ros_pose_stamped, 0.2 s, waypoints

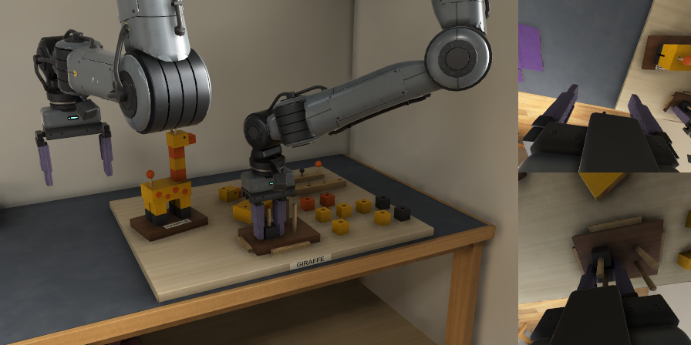R 221 -35 52, 0 0 -100, -3 -100 0, 34. L 320 300 200, 0 0 -100, 0 -100 0, 94. Base. Camera -684 421 522, 85 -41 -33, -44 -90 -2
right_pose: {position: {x: 0.2207, y: -0.0350, z: 0.0516}, orientation: {x: -1.000, y: 0.015, z: 0.001, w: 0.000}}
right_gripper: {position: 0.0340}
left_pose: {position: {x: 0.3203, y: 0.3000, z: 0.2005}, orientation: {x: 1.000, y: 0.000, z: 0.000, w: 0.000}}
left_gripper: {position: 0.0940}
base: {forward: 0.0000, left: 0.0000, turn_left: 0.000}

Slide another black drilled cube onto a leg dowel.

right_pose: {position: {x: 0.2207, y: -0.0355, z: 0.0686}, orientation: {x: -1.000, y: 0.015, z: 0.001, w: 0.000}}
left_pose: {position: {x: 0.3203, y: 0.3001, z: 0.2004}, orientation: {x: 1.000, y: 0.000, z: 0.000, w: 0.000}}
base: {forward: 0.0000, left: 0.0001, turn_left: 0.000}
